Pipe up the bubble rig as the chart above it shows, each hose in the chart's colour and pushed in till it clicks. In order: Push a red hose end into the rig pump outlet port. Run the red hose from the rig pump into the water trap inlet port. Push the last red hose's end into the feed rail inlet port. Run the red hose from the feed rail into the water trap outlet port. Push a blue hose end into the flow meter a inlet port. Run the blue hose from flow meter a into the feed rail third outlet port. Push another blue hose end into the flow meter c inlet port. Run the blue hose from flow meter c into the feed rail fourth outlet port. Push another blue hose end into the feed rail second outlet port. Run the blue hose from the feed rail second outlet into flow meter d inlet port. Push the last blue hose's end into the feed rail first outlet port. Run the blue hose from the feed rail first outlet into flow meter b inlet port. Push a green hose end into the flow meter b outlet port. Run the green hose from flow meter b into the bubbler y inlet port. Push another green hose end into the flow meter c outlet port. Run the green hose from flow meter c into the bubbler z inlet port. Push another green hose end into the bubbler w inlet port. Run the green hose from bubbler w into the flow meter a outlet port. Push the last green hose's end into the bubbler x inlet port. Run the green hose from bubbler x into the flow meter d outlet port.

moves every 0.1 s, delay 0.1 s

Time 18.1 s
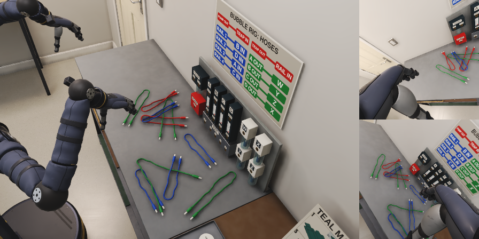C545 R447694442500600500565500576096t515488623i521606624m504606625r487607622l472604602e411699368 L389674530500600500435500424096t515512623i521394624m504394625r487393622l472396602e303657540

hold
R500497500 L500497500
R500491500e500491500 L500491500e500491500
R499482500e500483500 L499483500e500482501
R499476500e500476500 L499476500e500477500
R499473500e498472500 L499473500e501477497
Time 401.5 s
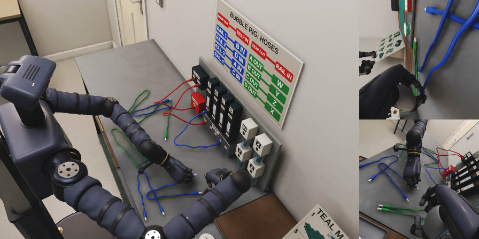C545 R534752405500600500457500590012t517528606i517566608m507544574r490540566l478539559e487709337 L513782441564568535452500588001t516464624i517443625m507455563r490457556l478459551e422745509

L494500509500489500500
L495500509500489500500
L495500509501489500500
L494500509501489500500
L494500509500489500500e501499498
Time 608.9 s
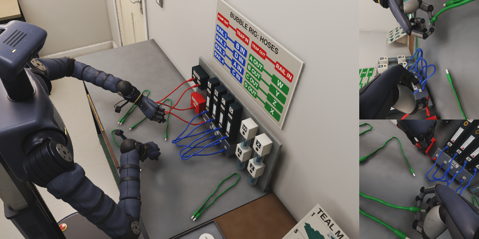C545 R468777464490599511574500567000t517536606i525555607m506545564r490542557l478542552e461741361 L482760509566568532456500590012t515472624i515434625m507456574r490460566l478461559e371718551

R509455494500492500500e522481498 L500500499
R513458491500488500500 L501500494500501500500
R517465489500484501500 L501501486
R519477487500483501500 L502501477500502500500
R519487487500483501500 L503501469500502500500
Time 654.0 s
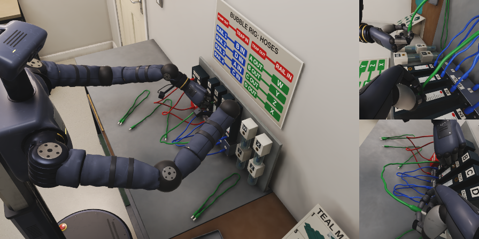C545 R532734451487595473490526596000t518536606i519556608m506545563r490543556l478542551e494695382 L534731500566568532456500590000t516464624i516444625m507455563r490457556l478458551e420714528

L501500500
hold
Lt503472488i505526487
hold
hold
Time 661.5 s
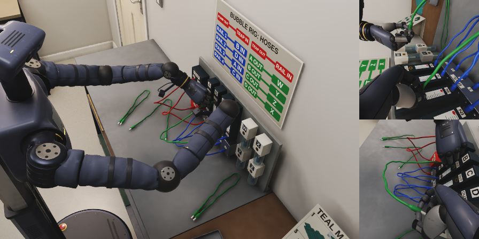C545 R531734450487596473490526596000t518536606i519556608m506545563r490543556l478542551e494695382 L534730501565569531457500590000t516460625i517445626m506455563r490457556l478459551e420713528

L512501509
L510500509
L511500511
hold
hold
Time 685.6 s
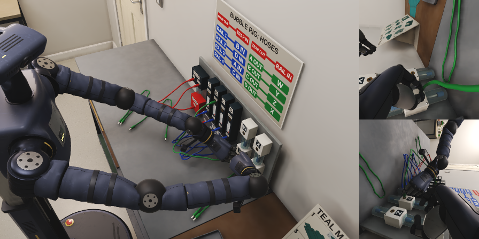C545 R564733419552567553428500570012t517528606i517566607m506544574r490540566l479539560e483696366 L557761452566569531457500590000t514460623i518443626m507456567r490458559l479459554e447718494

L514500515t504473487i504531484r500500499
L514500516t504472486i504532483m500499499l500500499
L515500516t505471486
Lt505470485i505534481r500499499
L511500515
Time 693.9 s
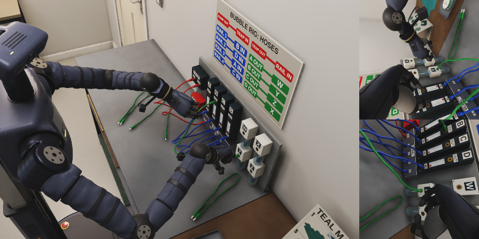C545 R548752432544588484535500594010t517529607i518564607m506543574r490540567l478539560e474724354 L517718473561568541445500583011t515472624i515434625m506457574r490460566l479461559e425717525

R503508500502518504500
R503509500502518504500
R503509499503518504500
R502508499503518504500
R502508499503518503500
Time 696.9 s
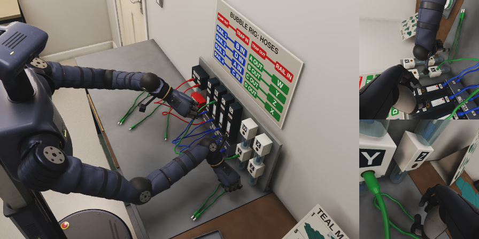C545 R553778428500600500581500441010t517529607i518564607m506543574r490540567l478539560e469732392 L517718473561568541445500583011t515472624i515434625m506457574r490460566l479461559e425717525

R502505503500501500500t500502499i500499500r500500499l500500499
R505510506500503500500t501505498i501495498m500500498r500500498l501501498
R507515510500504500500t500502499i500498499m500500499r500500499l501500500
R507519511500504500500t500505498i500496498m500500498r500501498l500500499
R504519508500503500500t499498501i499502501m500500501r500500501l500500501
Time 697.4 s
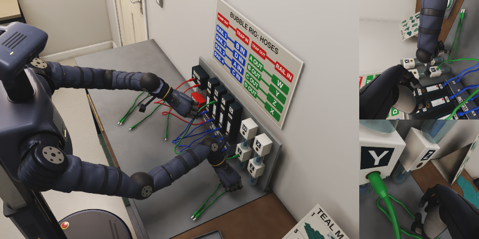C545 R556783431500600500578500437005t518533605i518561606m506543573r490540565l479539559e471727399 L517718473561568541445500583011t515472624i515434625m506457574r490460566l479461559e425717525

R502516503
R501511501t500497502
R500506500
R500502500
hold
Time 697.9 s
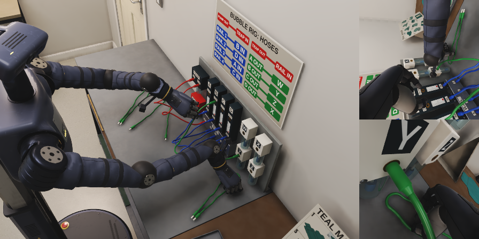C545 R557790432500600500577500436008t517531607i518563607m506543574r490540566l479539560e472724403 L517718473561568541445500583011t515472624i515434625m506457574r490460566l479461559e425717525

hold
Rt500505500i500496501
hold
Ri500495500
Ri501494499
Ri501495500
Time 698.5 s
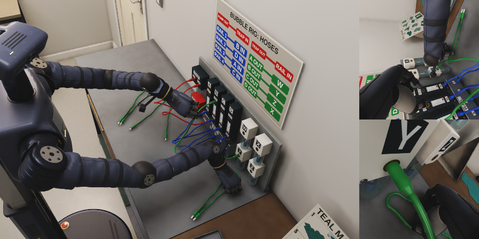C545 R557790432500600500577500436003t517534607i518559608m506543574r490540566l479539560e472724403 L517718473561568541445500583011t515472624i515434625m506457574r490460566l479461559e425717525

Rt500502499i500495500
Rt500503499i500495500
Rt500504499i500495499
Ri501495499
Rt501505499i501495498
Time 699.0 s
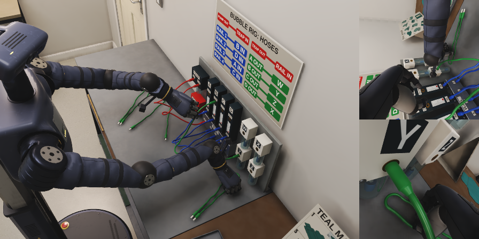C545 R557790432500600500577500436000t517536607i519553608m506543574r490540566l479539560e472724403 L517718473561568541445500583011t515472624i515434625m506457574r490460566l479461559e425717525

Rt500501499i500499499
Rt501504498i501496498m500500499r500500499l500500499
Rt501507496i501494496m500500497r500500497l500500497
Rt501508496i501493496
Rm500500497r500500497l501500497
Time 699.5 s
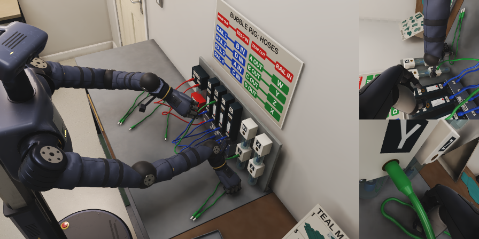C545 R557790432500600500577500436000t517536607i519552608m506543573r490540565l479539558e472724403 L517718473561568541445500583011t515472624i515434625m506457574r490460566l479461559e425717525

Rm500500497r500500497
Rm500500497r500500497l501501498
Rm500500497r500500497l500501498
Rm500500497r500500497l500500498
Rm500500497l500500498
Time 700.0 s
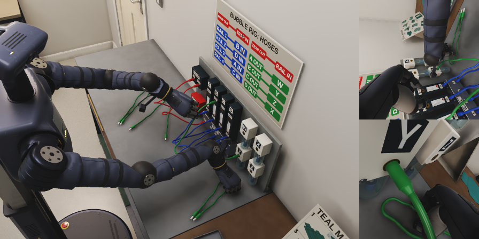C545 R557790432500600500577500436000t517536607i519552608m507543567r490540560l479540554e472724403 L517718473561568541445500583011t515472624i515434625m506457574r490460566l479461559e425717525

R500499500m500500497r500501498l500501498
R500496500m500501498
R500492500m500501498l500501499
R499488500r499501499l500501499
R499486500m500501499
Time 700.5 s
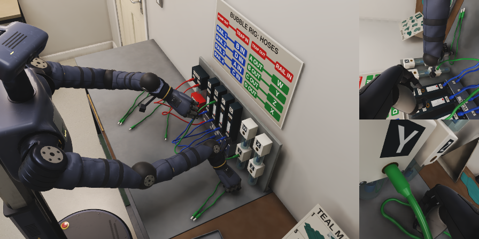C545 R557788432500600500577500436000t517536607i519552608m507544564r491541557l479541552e472725402 L517718473561568541445500583011t515472624i515434625m506457574r490460566l479461559e425717525

R500484500r499501499
R500487500r500502499
hold
hold
hold
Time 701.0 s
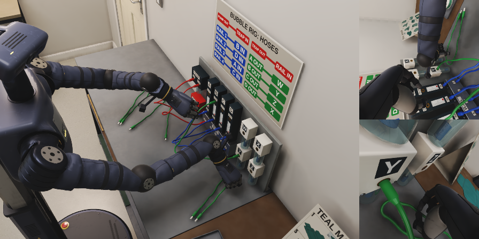C545 R556782432500600500577500436000t517536607i519552608m507545563r490543556l478542551e472726400 L517718473561568541445500583011t515472624i515434625m506457574r490460566l479461559e425717525

hold
hold
hold
hold
R496496495
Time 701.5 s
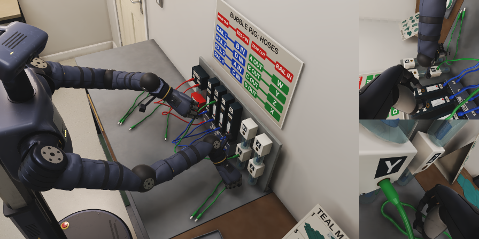C545 R556782432500600500577500436000t517536607i519552608m507545563r490543556l478542551e472726400 L517718473561568541445500583011t515472624i515434625m506457574r490460566l479461559e425717525

R492492490t501505497i501497498m500500502r500499502l501499501
R491492489t501499498i500506499m500499503r500498506l501498505
R493493491t501494500i499512500m500499509r500498505l500499505
R496497495t500492501i498512500r500499507l500499506
R499499499t500494501m499500506l500499504
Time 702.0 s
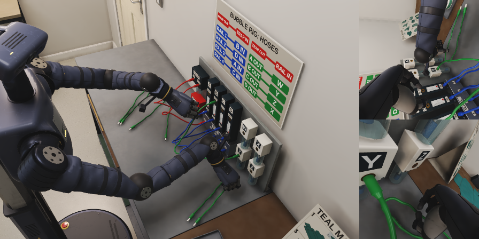C545 R553779428500600500577500436001t518535606i519558607m507544567r490541561l479540555e469731395 L517718473561568541445500583011t515472624i515434625m506457574r490460566l479461559e425717525

Rt500498500i499502500m499500504r500499503
Rm500500502r500500502
Rr500500501
hold
hold
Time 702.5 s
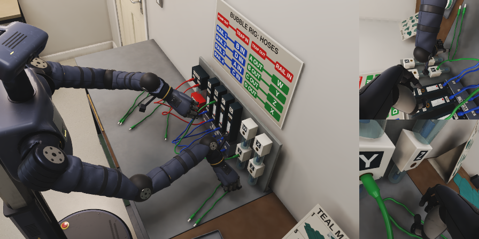C545 R553779428500600500577500436010t518529607i517565608m506544574r490540566l478539559e469731394 L517718473561568541445500583011t515472624i515434625m506457574r490460566l479461559e425717525

hold
R503504502
R507509504t500503499i501497499m500500499r500500499
R511515506t500501500i500499500m500500501r499500500
R512518508t500502499i500498499m500499500r500500499
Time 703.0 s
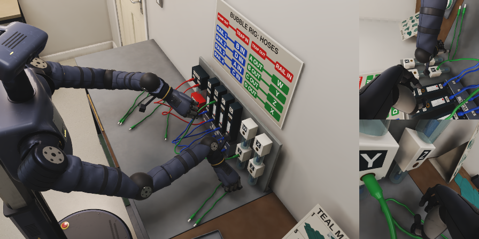C545 R554781429500600500577500436009t518530607i518564608m506544574r490540566l478539559e470730396 L517718473561568541445500583011t515472624i515434625m506457574r490460566l479461559e425717525

R508518505t500499500i500500501m500500501r500500501
R503516502t500501499i500498499m500500499r501500500
R500511500t500500501i500500501m500500501
R500506500
Rm500500501r499500500
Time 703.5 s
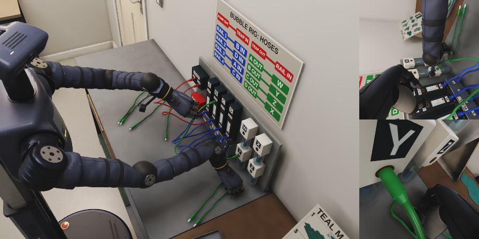C545 R558790431500600500577500436007t518531606i518563608m507543574r491540566l478539559e473723403 L517718473561568541445500583011t515472624i515434625m506457574r490460566l479461559e425717525

hold
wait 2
Rt500505500i501495500
hold
Ri501495500
Ri500495500
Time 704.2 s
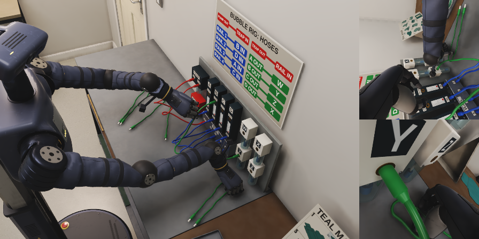C545 R558790431500600500577500436001t518535607i519559608m507543575r490540566l478539559e473723403 L517718473561568541445500583011t515472624i515434625m506457574r490460566l479461559e425717525

Ri500495500
Rt500501500i500495500
Rt500503499i501495499
Rt500504499i501495499
Rt500505499i501495498
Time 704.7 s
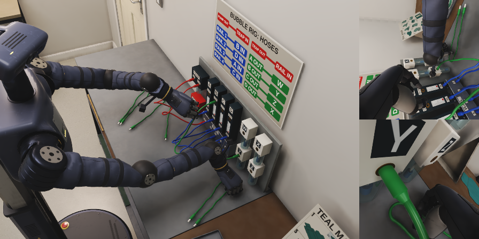C545 R558790431500600500577500436000t518536607i519554608m507543575r490540566l478539559e473723403 L517718473561568541445500583011t515472624i515434625m506457574r490460566l479461559e425717525

Rt500502498i500498498
Rt501505497i501495497m500500498r500500499l501500499
Rt501507496i501493496m500500497r500500497l501500497
Rm500500497
Ri501493496m500500497r500500497l501500497
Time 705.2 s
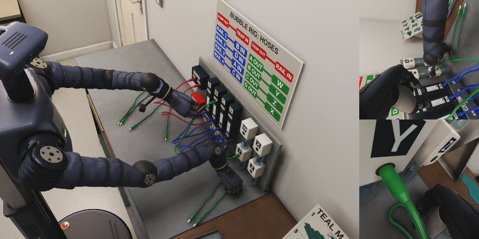C545 R558790431500600500577500436000t518537607i519553608m507543573r490540564l479539558e473723403 L517718473561568541445500583011t515472624i515434625m506457574r490460566l479461559e425717525

Rt501508496m500500497r500500497
Rm500500497l500500498
Rm500500497r500500497l500500498
Rm500500497l500501498
R500499500m500500497r500501497l500501498
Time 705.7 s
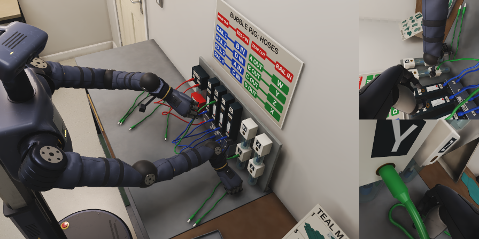C545 R558790431500600500577500436000t518537607i519553608m507544568r490540560l479539554e473723403 L517718473561568541445500583011t515472624i515434625m506457574r490460566l479461559e425717525

R500496500m500500497l500501498
R500492500m500500497
R500488500m500501498r500501499l500501499
R500486500
R500484500r500501499
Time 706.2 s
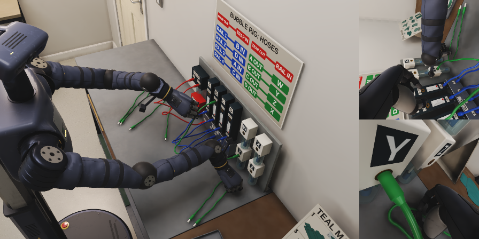C545 R558787431500600500577500436000t518537607i519553608m507544563r490541557l478541551e472724402 L517718473561568541445500583011t515472624i515434625m506457574r490460566l479461559e425717525

R500487500r500502499
R500493500
hold
hold
hold
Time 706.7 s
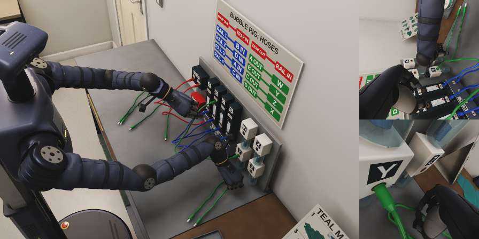C545 R558782431500600500577500436000t518537607i519553608m507545563r490543556l478541551e472725400 L517718473561568541445500583011t515472624i515434625m506457574r490460566l479461559e425717525

R500500500
hold
hold
hold
R496496495t500507496i501494496
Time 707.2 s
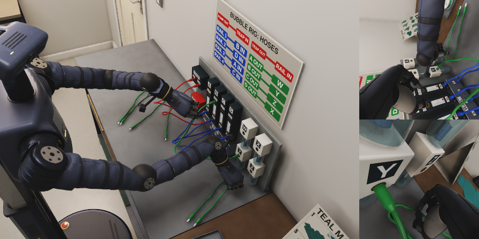C545 R558782431500600500577500436000t518537607i519553608m507545563r490543556l478541551e472725400 L517718473561568541445500583011t515472624i515434625m506457574r490460566l479461559e425717525

R491492490t500502498i500500498m500500502r500498502l500499501e496513481
R490492489t500496499i499508499m499499507r500498507l501498506
R493494491t500492501i499511500l501498505
R496497495t500492502i499510501r500499504
Rt500496500m500500502r500500502l500500502
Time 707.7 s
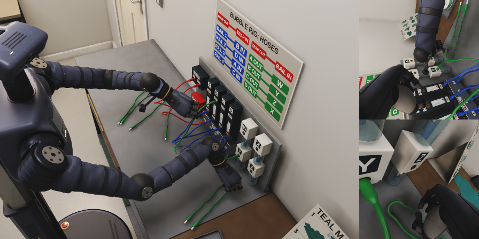C545 R555779427500600500577500436004t518533606i518560607m506544569r490541562l479539556e471730394 L517717472561568541445500583011t515472624i515434625m506457574r490460566l479461559e425717525

Ri500501500m500500502r500500502
Rm500500504l500500502
R500499500r500500502l500500502
hold
hold
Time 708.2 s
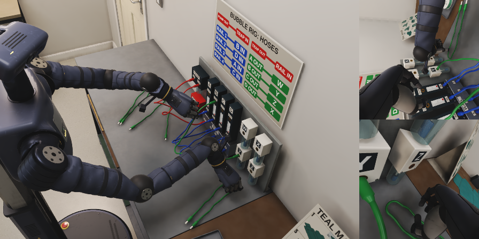C545 R554779427500600500577500436010t518529606i518565608m506543574r490541565l478539559e470730393 L517718473561568541445500583011t515472624i515434625m506457574r490460566l479461559e425717525

hold
R504504503t500501500
R508509505t500503499i500497499m500500499r500500499l501500499
R511515507t500501500i500499500m500500501r500500501l501500500
R512519507t500502499i500498499m501500500r499500500
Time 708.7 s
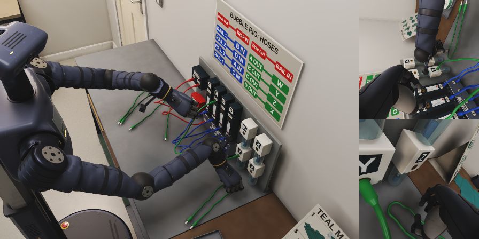C545 R556781428500600500577500436008t518530606i518564608m506543574r490541565l479539559e471728395 L517718473561568541445500583011t515472624i515434625m506457574r490460566l479461559e425717525

R508519505t500500501i499500500m500500501r500500501l500500501
R503516502i499500500
R500511500i500500501
R500505499t500499500
R500502500
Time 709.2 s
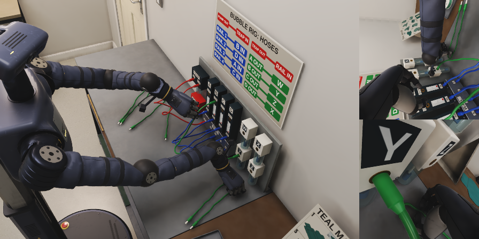C545 R559789430500600500577500436007t518531607i518563608m506543574r490541566l479539560e474721403 L517718473561568541445500583011t515472624i515434625m506457574r490460566l479461559e425717525

hold
hold
Rt500504500i500495500
Rt500505500
Ri501494500
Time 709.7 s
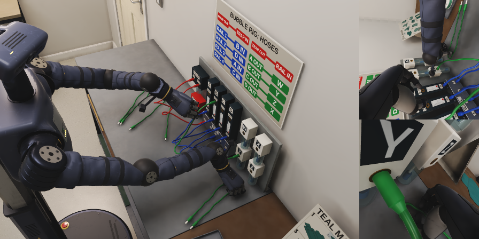C545 R559790430500600500577500436005t517532607i518561608m506543574r490541566l479539560e474721403 L517718473561568541445500583011t515472624i515434625m506457574r490460566l479461559e425717525

Ri501494500
Ri501494499
Rt500502500i501494499
Rt500502500i500495499
Rt500503500i500495499
R499501500t500505499i501495498
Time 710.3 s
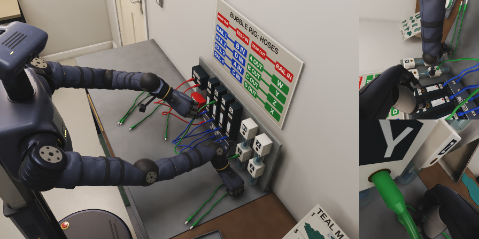C545 R559790430500600500577500436000t517536607i519553609m506543574r490541566l479539560e474721403 L517718473561568541445500583011t515472624i515434625m506457574r490460566l479461559e425717525

Rt500501499i500498499
Rt500504497i501495497m500500499r500500499l500500499
Rt501506496i502493495m500500497r500500497l500500497
Rt501508496i502492495m500500497l501500497
Rm500500497r500500497
Rm500500497r500500497l501501498
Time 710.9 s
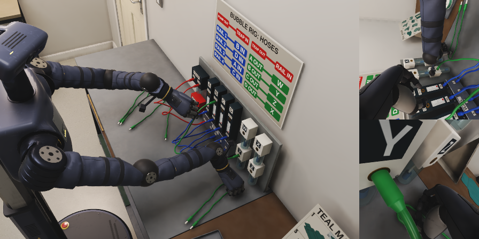C545 R559790430500600500577500436000t519536607i522552608m506543572r490541564l479539557e474721403 L517718473561568541445500583011t515472624i515434625m506457574r490460566l479461559e425717525

Rm500500497l500500498
Rm500500497r499500497l500500498
Rm500500497l500500498
Rm500500497r500500497l500501498
R500498500m500500497l500501498
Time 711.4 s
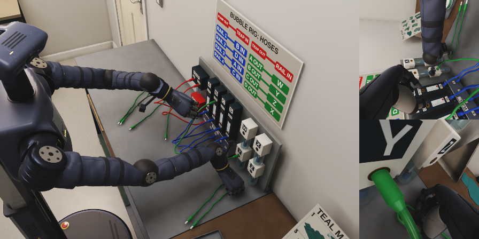C545 R559790430500600500577500436000t519536607i523552608m506543567r490540560l479540554e474721403 L517718473561568541445500583011t515472624i515434625m506457574r490460566l479461559e425717525

R500494500r500501498l500501498
R501490500m500501498
R501487500r500501499l500501499
R500484500m500501499r500501499
R499485500m500501499
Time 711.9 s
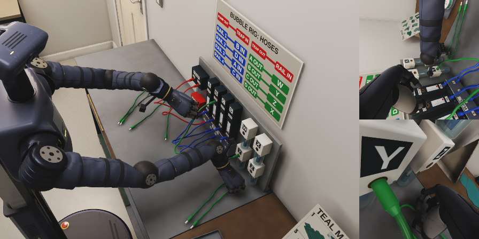C545 R559786430500600500577500436000t519536607i523552608m506544563r490541557l478541552e474722402 L517718473561568541445500583011t515472624i515434625m506457574r490460566l479461559e425717525

R500491500r499501499
R500497500r499501499
hold
hold
hold
